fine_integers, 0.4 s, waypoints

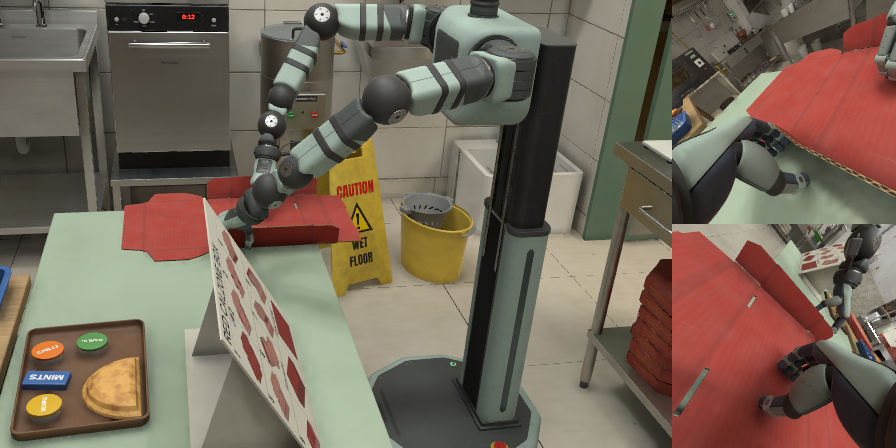R 524 -41 875, 1 0 -100, 34 94 0, 41, tips 13 12 105, 18 66 105, 4 66 105, -10 66 102. L 618 155 886, -12 -27 -96, -91 42 0, 44, tips 13 -11 105, 18 -67 105, 3 -67 105, -11 -68 102. Base. Camera 742 1654 1674, -20 -88 -44, -98 20 5
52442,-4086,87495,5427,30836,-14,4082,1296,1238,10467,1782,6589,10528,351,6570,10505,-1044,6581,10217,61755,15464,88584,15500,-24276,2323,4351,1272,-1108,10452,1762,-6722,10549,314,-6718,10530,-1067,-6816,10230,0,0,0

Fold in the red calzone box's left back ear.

52336,-4241,86337,5423,30849,30,2597,1181,1952,10417,1781,6767,10608,347,6568,10510,-1040,6574,10218,61938,14647,88699,13832,-25736,1631,4382,1277,-1122,10451,1770,-6703,10551,318,-6641,10529,-1063,-6834,10232,-7,-17,-1
